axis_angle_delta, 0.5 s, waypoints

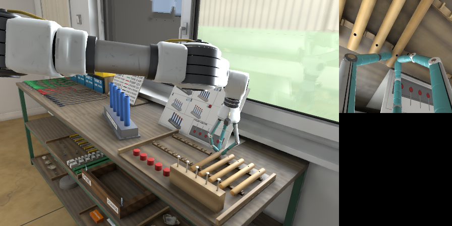R 511 -678 38, 7 10 -99, 61 78 12, 11, tips 0 -16 197, 4 9 195, -4 9 195. Base. Camera -391 -597 509, 93 13 -34, 16 -99 4

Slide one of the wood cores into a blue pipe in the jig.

position: 3.0 5.9 7.9; rotation: -0.82 -0.46 -0.35 5.3; gripper: 3.1; thumb: 0.0 2.9 -1.1; index: -2.6 -2.3 -1.6; middle: 2.6 -2.2 -1.6
base: 0.0 0.1 0.0
